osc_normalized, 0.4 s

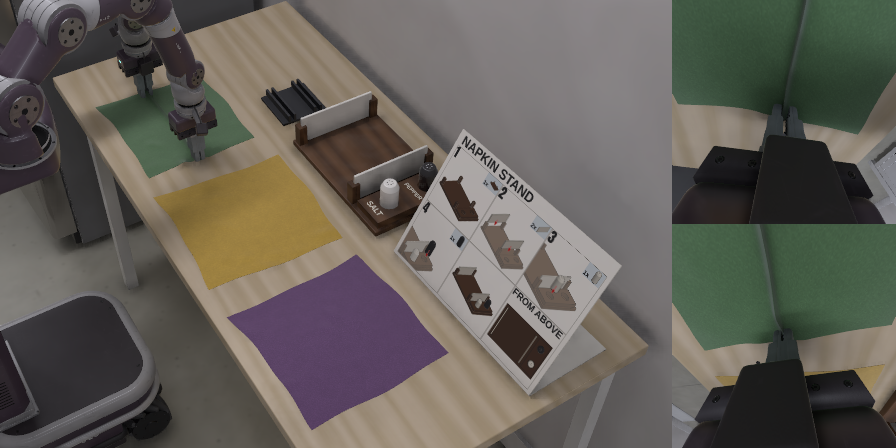R 442 -71 14, -1 -4 -100, 100 2 -1, 2. L 434 211 14, 0 3 -100, -100 -2 0, 9. Base. Camera -115 -1573 1404, 37 59 -72, 85 -53 0

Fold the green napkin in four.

[-0.013, 0.008, 0.042, -0.003, -0.013, -0.013, 0.88, -0.002, 0.007, 0.042, 0.010, -0.003, -0.014, 0.91, 0.000, 0.000, 0.000]
